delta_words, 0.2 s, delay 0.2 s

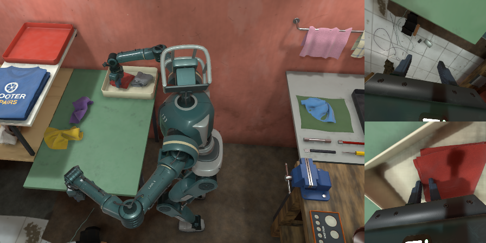R -434 1453 1440, -1 100 -4, 30 4 95, 19. L -452 1332 595, 0 100 0, 100 0 9, 66. Base. Camera 2274, -1 79 61, 100 1 0

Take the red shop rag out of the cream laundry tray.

R right 2 down 1 away 6 tipnear 1 close 9 L right 0 B500500500
